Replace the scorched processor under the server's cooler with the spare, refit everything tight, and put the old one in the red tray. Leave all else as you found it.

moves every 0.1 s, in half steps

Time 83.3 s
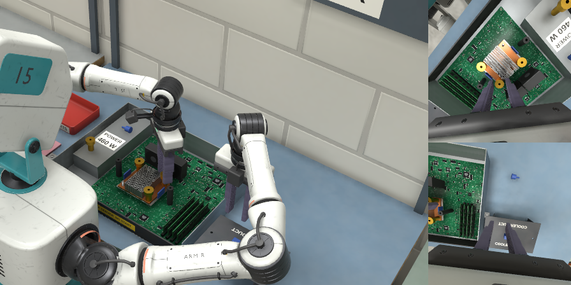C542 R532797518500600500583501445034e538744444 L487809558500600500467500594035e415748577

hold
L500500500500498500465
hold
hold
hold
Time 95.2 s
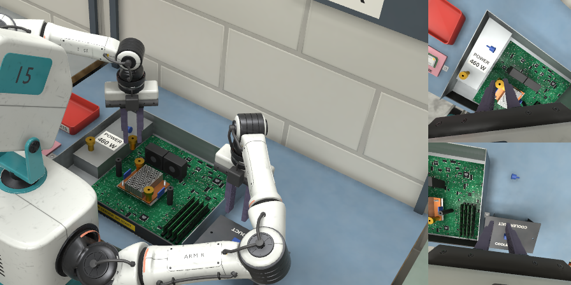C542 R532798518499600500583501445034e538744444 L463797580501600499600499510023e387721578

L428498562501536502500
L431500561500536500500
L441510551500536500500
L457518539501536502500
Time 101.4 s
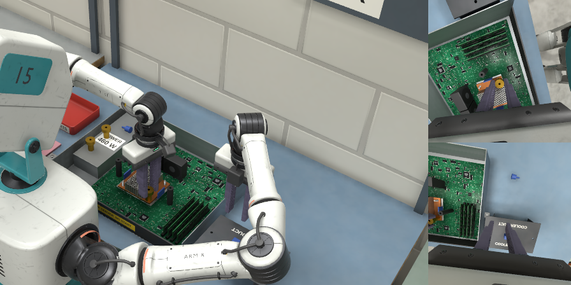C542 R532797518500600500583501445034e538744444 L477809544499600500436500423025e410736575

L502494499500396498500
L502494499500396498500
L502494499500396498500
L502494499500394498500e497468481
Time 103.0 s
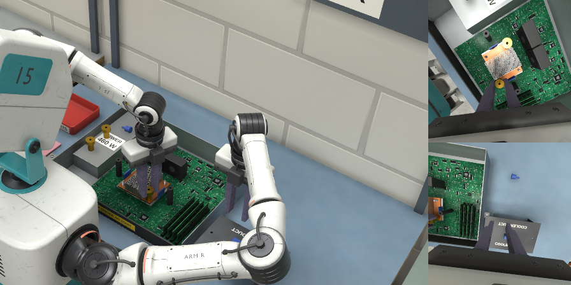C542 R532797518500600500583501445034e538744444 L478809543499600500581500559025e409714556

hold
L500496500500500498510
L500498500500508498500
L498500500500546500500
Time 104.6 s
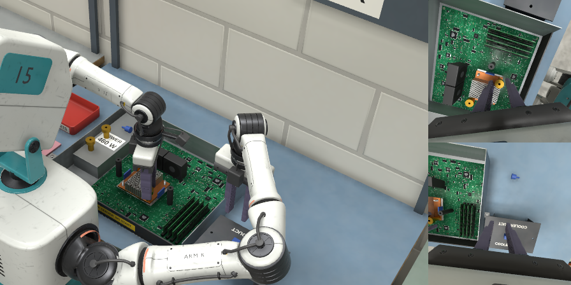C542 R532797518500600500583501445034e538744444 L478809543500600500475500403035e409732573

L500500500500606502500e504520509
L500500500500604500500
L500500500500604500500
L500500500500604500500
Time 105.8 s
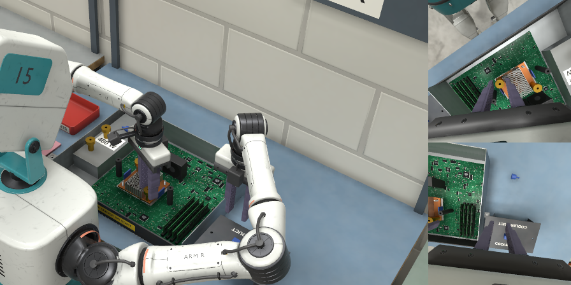C542 R532797518500600500583501445034e538744444 L478809543500600500455500589035e411746579

L500500500500598502500
L500500500500560500500
hold
hold
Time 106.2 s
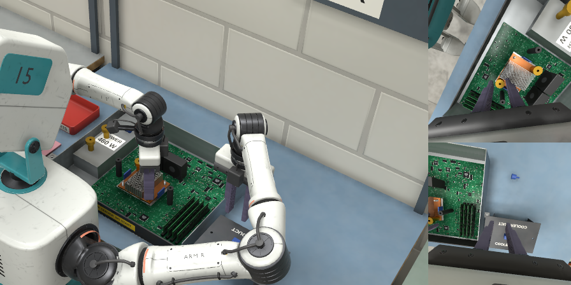C542 R532797518500600500583501445034e538744444 L478809543500600500490500600035e412748579

hold
L500500500500500500465
hold
hold
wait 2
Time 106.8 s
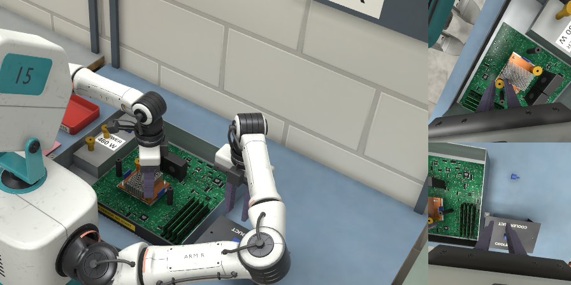C542 R532797518500600500583501445034e538744444 L478809544500600500490500599024e412748579

hold
L500500500500476500500
L500500498500434500500
L500498498500404500500e497478495
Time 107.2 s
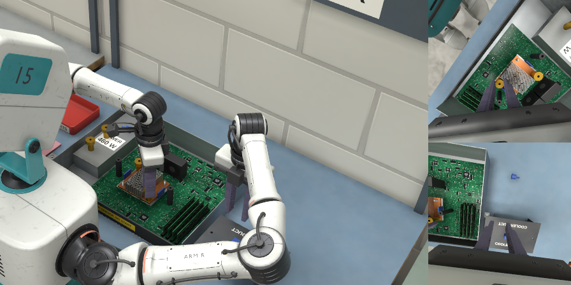C542 R532797518500600500583501445034e538744444 L478809544500600500467500594023e412747579

L500498498500396500500
L500496498500396500500
L500496498500396500500
L500496498500396500500
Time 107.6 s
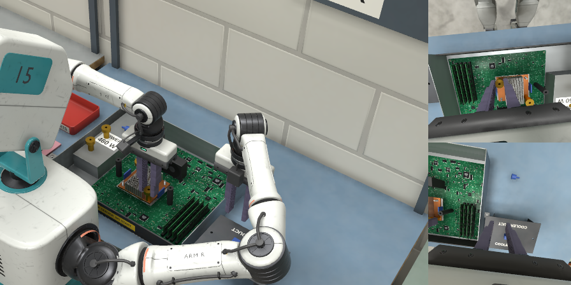C542 R532797518500600500583501445034e538744444 L478809544500600500409500542023e411743578

L500496498500396500500
L500496498500396500500e496474491
L500496498500394500500
L500496498500394500500
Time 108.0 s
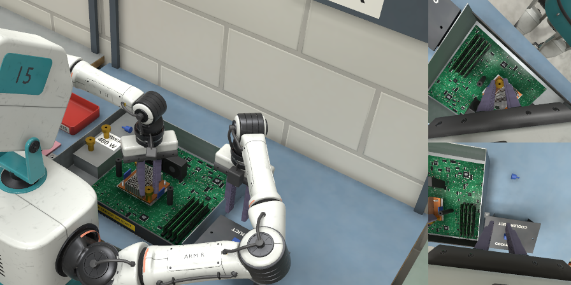C542 R532797518500600500583501445034e538744444 L478809544500600500407500463023e410738576

L500496498500396500500
L500496498500396500500
L500496498500396500500e496470484
L500496498502396500500
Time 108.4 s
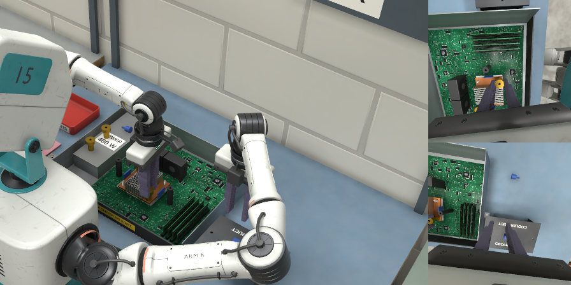C542 R532798518500600500583501445034e538744444 L478809544500600500462500408023e409733574

L500496498502396500500
L500496498500394498500
L500496498500394498500
L500496498500396500500
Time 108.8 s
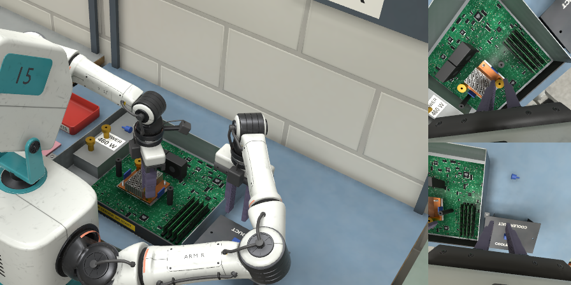C542 R532797518500600500583501445034e538744444 L478809543500600500541500409023e409728571

L500496498500396500500e498468475
L500496498500396500500
L500496498500396500500
L500496498500396500500
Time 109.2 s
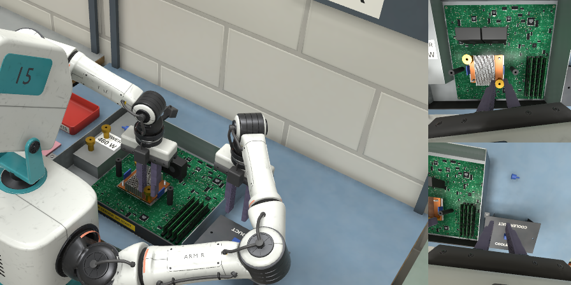C542 R532797518500600500583501445034e538744444 L478809543500600500594500466023e408721565

L500496498500396500500
L500496498500396500500
L500496498500396500500
L500496500502418500500
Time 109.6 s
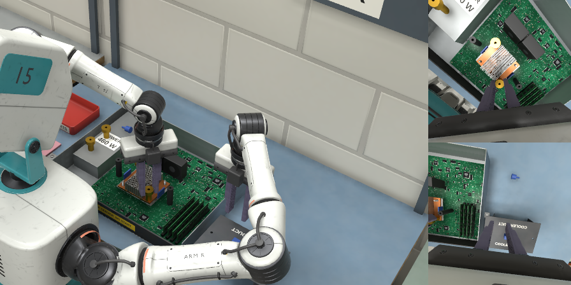C542 R532797518500600500583501445034e538744444 L478809543500600500590500544023e408716559

L500496500502462500500
L500496500500492500500
L500496498500500500500
hold
L500498500500500500511
L500500500
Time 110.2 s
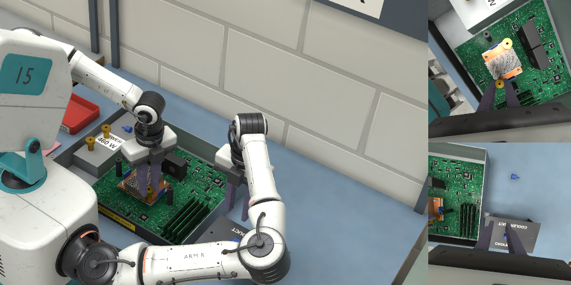C542 R532797518500600500583501445034e538744444 L478809544500600500581500559023e409715557

L500502500500524500500
L500502500500568500500
L498502501500596500500
L498502501500602500500e499522529
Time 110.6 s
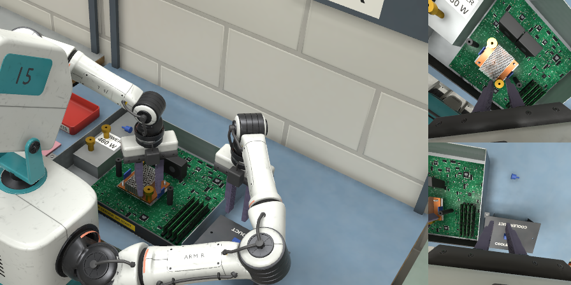C542 R532797518500600500583501444034e538744444 L478809543500600500598500518034e408718562

L500500500500604500500
L500500500500604500500
L500500500500604500500
L500500500500604500500
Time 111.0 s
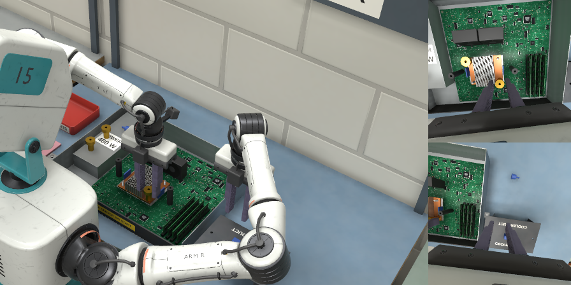C542 R532797518500600500583501445034e538744444 L478809543500600500581500442034e409724568

L500500500500604500500
L500500500500604500500
L500500500500604500500
L500500500500604500500e503520511
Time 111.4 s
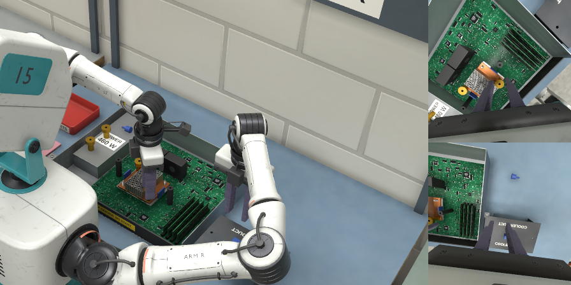C542 R532797518500600500583501445034e538744444 L478809544500600500515500401034e409730572

L500502500500604500500
L500500500500604500500
L500500500500606500500
L500500500500606500500
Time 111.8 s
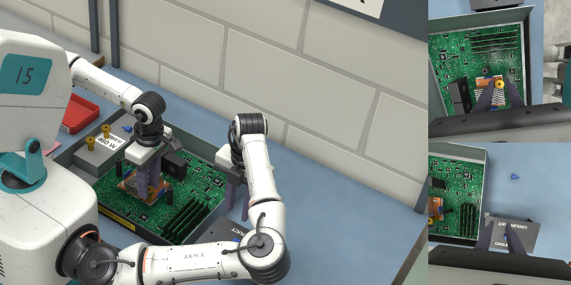C542 R532797518500600500583501445034e538744444 L478809544500600500439500421034e409736575

L500500500500604500500
L500500500502604500500
L500500500502604500500e505514503
L500500498500604502500
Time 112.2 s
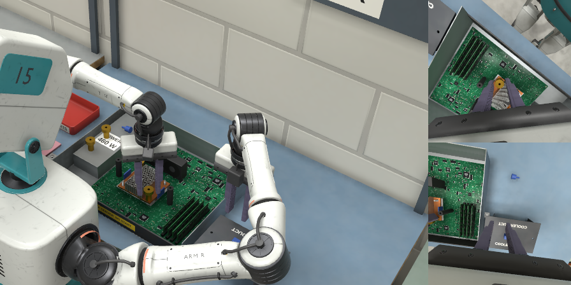C542 R532797518500600500583501445034e538744444 L478809544500600501401500490034e410740577

L500500500500604502500
L500502500500604500500
L500500500500604500500
L500500500500604500500
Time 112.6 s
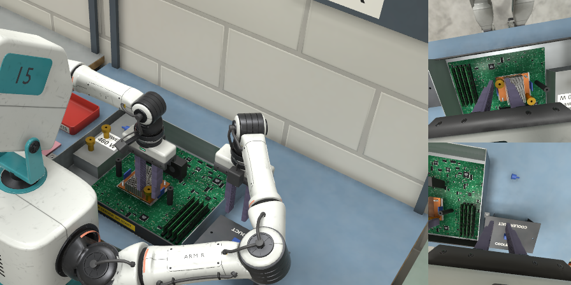C542 R532797518500600500583501445034e538744444 L478809543500600500423500564034e411745578

L500500500500604500500e501510502
L500500500500606500500
L500500500502582500500
L500500500502538500500
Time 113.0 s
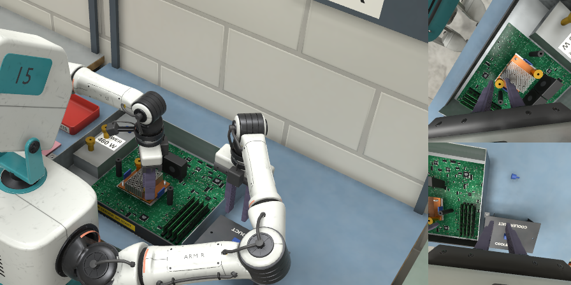C542 R532797518500600500583501445034e538744444 L478809544500600500486500599034e412748579

L500500500500508500500
hold
hold
L500500500500500500466
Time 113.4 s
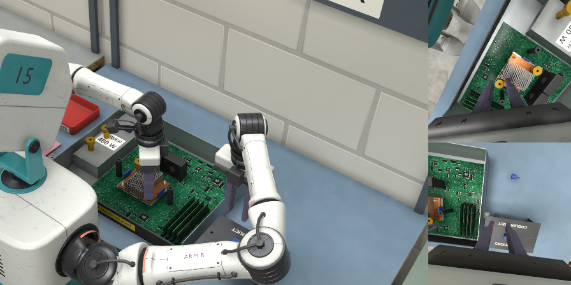C542 R532797518500600500583501445034e538744444 L478809543500600500490500600034e412748579

hold
hold
hold
hold
hold
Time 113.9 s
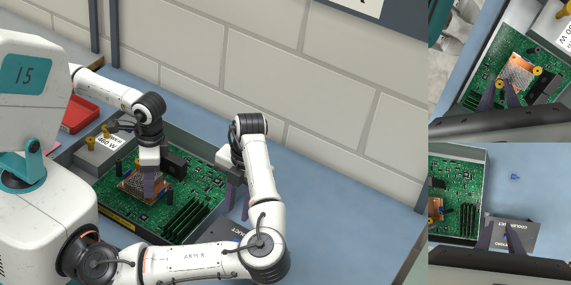C542 R532797518500600500583501445034e538744444 L478809544500600500490500600025e412748579

L500500500500476500500
L500498500500432500500
L500498500500404500500
L500496500500396500500
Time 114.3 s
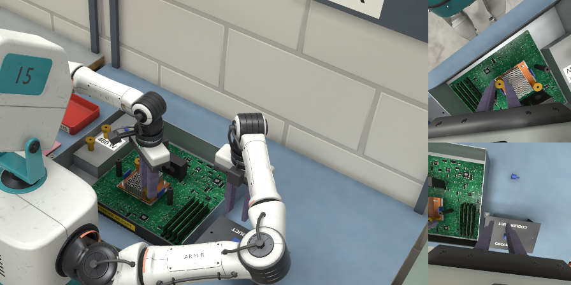C542 R532797518500600500583501445034e538744444 L478809544500600500440500580025e411746579

L500496500500396500500e495476495
L500496500500396500500
L500496500500396500500
L500496500500396500500
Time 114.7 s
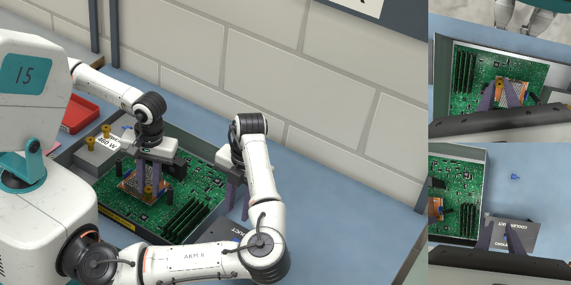C542 R532797518500600500583501445034e538744444 L478809544500600500401500513025e411742578

L500496500500394500500
L500496500500394500500
L500496500500396500500e494472490
L500496500500396500500
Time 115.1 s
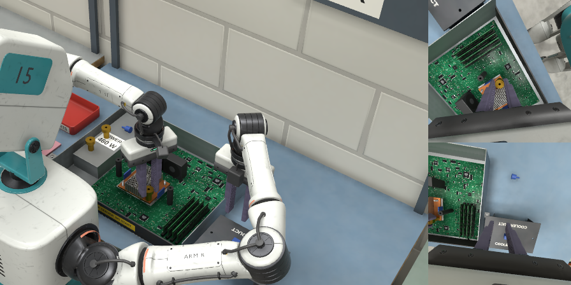C542 R532797518500600500583501445034e538744444 L478809544500600500422500437025e410737576

L500496500500396500500
L500496500500396500500
L500496500500394500500
L500494500500394500500
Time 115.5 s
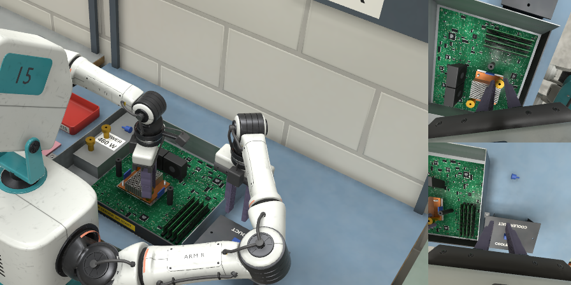C542 R532797518500600500583501445034e538744444 L478809544500600500492500400025e409733574

L500494500500396500500e497468481
L500494500502396500500
L500494500502396500500
L500494500500396500500
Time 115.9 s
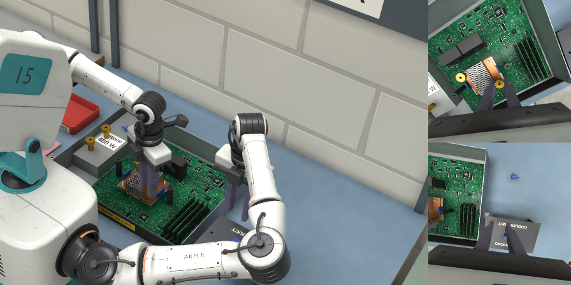C542 R532797518499600500583501445034e538744444 L478809544500600500566500425025e409727570

L500494500500396500500
L500494500502396500500
L500494500502394500500e500466467
L500494500500394500500
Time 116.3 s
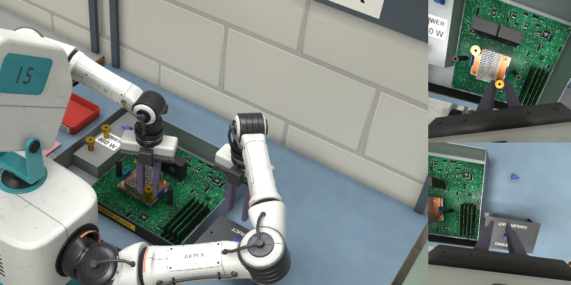C542 R532797518500600500583501445034e538744444 L478809543500600500600500496025e408720564

L500494500502396500500
L500494500502396500500
L500494500500420500500
L500494500500462500500
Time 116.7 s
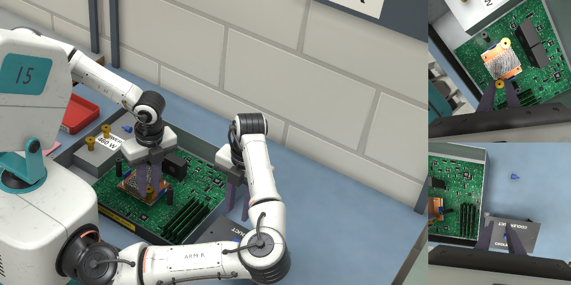C542 R532797518500600500583501445034e538744444 L478809544500600500582500557025e409715558

hold
hold
L500498500500500500510
L500500500500508500500
L500500500500546500500
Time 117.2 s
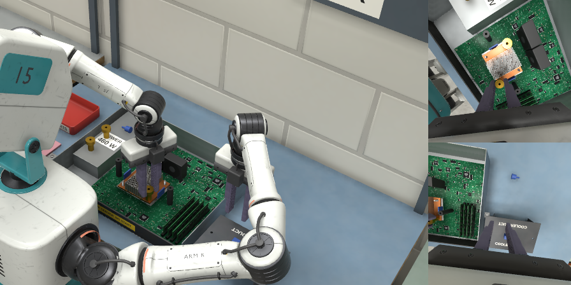C542 R532797518500600500583501445034e538744444 L478809544500600500582500557025e409715558

L500500500500586500500
L498502500500602500500
L498502500500604500500
L500500500500604500500
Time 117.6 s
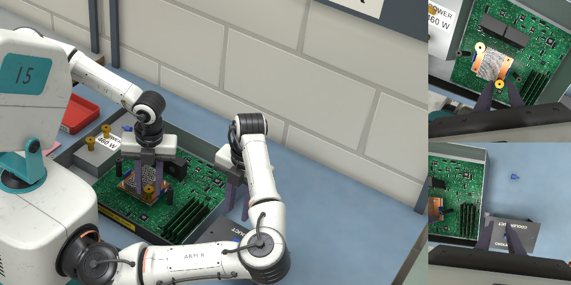C542 R532797518500600500583501445034e538744444 L478809543500600500599500488035e408721565

L500500500500604500500e501522521
L500500500500604500500
L500500500500604500500
L500502500500604500500
